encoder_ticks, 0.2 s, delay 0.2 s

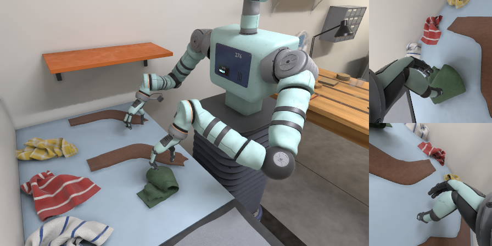R joints 9 37 -17 126 51 -94 55, 414 -230 857, 1 0 -100, 98 18 1, 53, tips 12 6 104, 18 72 105, 4 72 105. L joints 45 36 -48 117 62 -112 99, 452 95 893, -7 1 -100, -100 7 7, 45, tips 13 -11 104, 18 -68 105, 3 -68 105. Torso joints 271. Base. Camera 727 594 1414, -49 -69 -53, -83 56 3
2155,2472,1859,3481,2629,978,2669,53,12,6,104,18,72,105,4,72,105,2557,2460,1498,3374,2758,770,3174,45,13,-11,104,18,-68,105,3,-68,105,271,0,0,2048

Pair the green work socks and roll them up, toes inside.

2155,2472,1859,3480,2629,978,2669,53,12,6,104,18,72,105,4,72,105,2535,2469,1487,3414,2695,786,3180,50,13,-8,104,18,-71,105,3,-71,105,271,0,0,2048
